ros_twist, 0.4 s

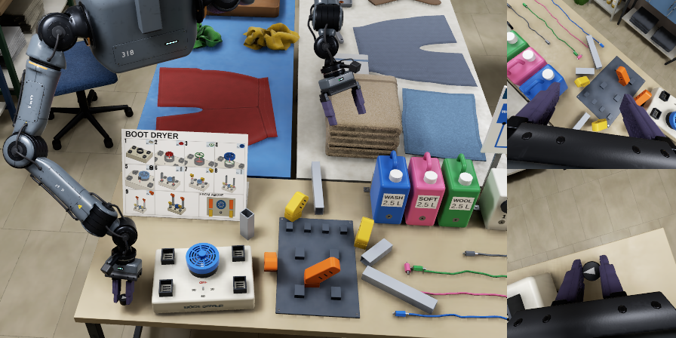R 517 -297 909, 38 -27 -89, -58 -81 0, 27. L 471 451 1295, 61 5 -79, 9 -100 0, 94. Base. Camera 1569 -390 2383, -65 32 -69, 44 90 0

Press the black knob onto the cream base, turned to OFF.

right_twist: {linear: {x: 0.015, y: 0.032, z: 0.110}, angular: {x: -0.01, y: 0.01, z: 0.70}}
right_gripper: {position: 0.000}
left_twist: {linear: {x: 0.000, y: 0.000, z: 0.000}, angular: {x: 0.00, y: 0.00, z: 0.00}}
left_gripper: {position: 0.094}
cmd_vel: {linear: {x: 0.000, y: 0.000}, angular: {z: 0.000}}
